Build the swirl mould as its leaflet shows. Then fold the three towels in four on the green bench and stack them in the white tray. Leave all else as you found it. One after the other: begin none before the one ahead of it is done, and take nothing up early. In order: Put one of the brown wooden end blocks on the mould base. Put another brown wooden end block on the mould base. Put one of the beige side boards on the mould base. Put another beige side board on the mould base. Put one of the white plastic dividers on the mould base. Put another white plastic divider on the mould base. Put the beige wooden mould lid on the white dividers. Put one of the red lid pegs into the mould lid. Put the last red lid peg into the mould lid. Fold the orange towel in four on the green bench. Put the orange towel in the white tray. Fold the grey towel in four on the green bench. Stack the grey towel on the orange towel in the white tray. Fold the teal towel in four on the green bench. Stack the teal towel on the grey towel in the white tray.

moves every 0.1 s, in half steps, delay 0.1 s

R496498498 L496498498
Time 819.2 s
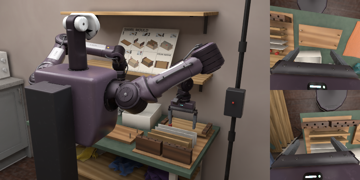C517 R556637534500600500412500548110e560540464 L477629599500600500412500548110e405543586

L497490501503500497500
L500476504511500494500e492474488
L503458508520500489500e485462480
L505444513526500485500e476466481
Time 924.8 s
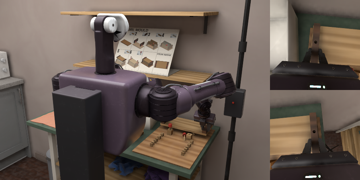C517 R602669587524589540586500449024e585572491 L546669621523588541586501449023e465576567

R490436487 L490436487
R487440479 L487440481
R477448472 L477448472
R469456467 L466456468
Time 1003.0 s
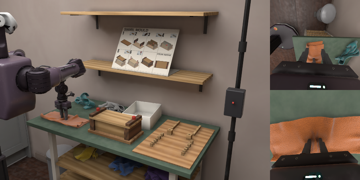C517 R377680651500600500586500449032e416578596 L325644672524597506550482585043e243570636

hold
hold
R502506495500500500507
hold
R501504494
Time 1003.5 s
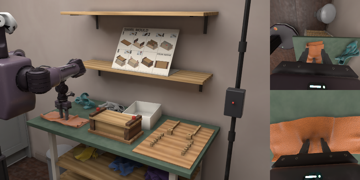C517 R377680651500600500586500449039e416578596 L325644672524597506550482585043e243570636

hold
R501506494500500500507
hold
hold
R502504496
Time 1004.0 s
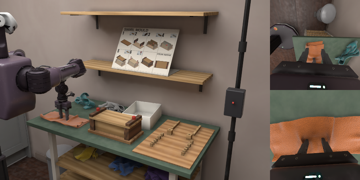C517 R377680651500600500586501449045e417578596 L325644672524597506550482585043e243570636

R502504496500500500507
R502506495
hold
hold
R502506495498500499507
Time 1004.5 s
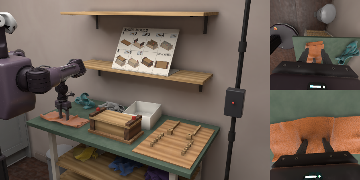C517 R377680651500600501586501449051e417578596 L325644672524597506550482585043e243570636

hold
R500504496500500500500
hold
hold
hold
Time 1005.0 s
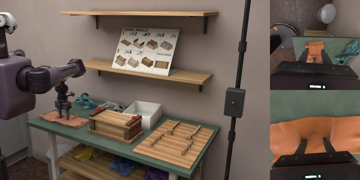C517 R377680651500600500586500449057e416578596 L325644672524597506550482585043e243570636

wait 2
R501484494 L503498497501508503503
R502460495500500500490 L505500498500516504500
R506434496500504500497 L508500497499522506500
R510418491500510500500 L507502494499526508505
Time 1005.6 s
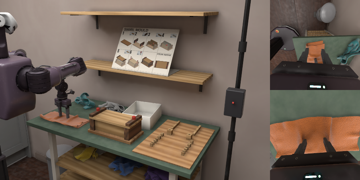C517 R377674651500600500586500449058e418576595 L326644673523597504557484581043e244570637

R525416483500512500500e524448484 L507504494500528509500
R541422476499514502506e531436474 L509508495500530509500e534480522
R552432470499516502500e533432469 L511508494499530508500e537476521
R560440467498514499496e538446464 L511508494500530509500e538476519
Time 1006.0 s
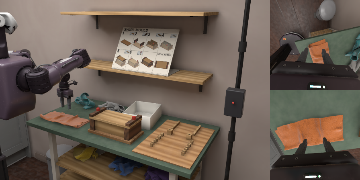C517 R384656647500600501580501440055e425564591 L328646672516599499575489566048e250567641

R565446465498514499500e542460459 L509512495500530509500
R566450464500514500500e540456454 L510512498499528508503
R571458463500516500500e540460450 L511512496499528508500
R574464460499518502500 L511512494500530509504
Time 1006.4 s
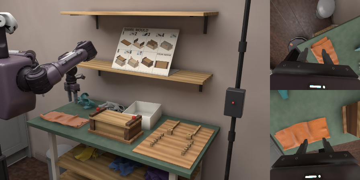C517 R399644640500600501573500432051e435552581 L330648672509599495588495547048e257563645

R575470459498520499500 L511514494500530509500
R577474459498520499497 L513514495501528507500
R579478458500520500500e536492448 L515516496501530503500
R578480458500520500500e526478446 L515520496503530499500
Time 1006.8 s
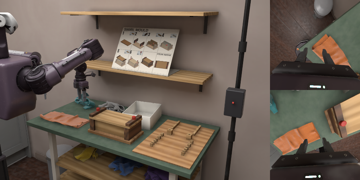C517 R416638632500600500562500421051e445548568 L333652672502600494597500525052e265562648

R578482458500520500500e521480448 L515522496503530497500
R578482458500520500500e522492449 L518524495503530497503
R579486458498520499500 L519528495503530497500
R579488458500520500500 L519530495503530497504
